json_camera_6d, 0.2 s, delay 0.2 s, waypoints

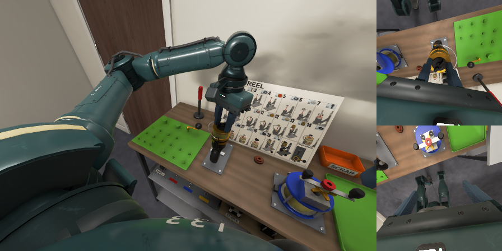R 296 93 146, 0 77 64, 80 39 -46, 110. L 109 -4 412, 0 77 64, -56 -53 64, 35. Base. Head 37 40. Camera 482, 0 -77 -64
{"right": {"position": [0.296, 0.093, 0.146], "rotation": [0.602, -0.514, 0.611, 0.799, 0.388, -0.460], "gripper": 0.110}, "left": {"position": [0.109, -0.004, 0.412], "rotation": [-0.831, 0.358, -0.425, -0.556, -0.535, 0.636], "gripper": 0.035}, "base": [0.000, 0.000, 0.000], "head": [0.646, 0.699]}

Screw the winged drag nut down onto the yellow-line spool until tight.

{"right": {"position": [0.296, 0.093, 0.146], "rotation": [0.602, -0.514, 0.611, 0.799, 0.388, -0.460], "gripper": 0.110}, "left": {"position": [0.109, -0.003, 0.411], "rotation": [-0.991, 0.084, -0.099, -0.130, -0.638, 0.759], "gripper": 0.000}, "base": [0.000, 0.000, 0.000], "head": [0.643, 0.700]}
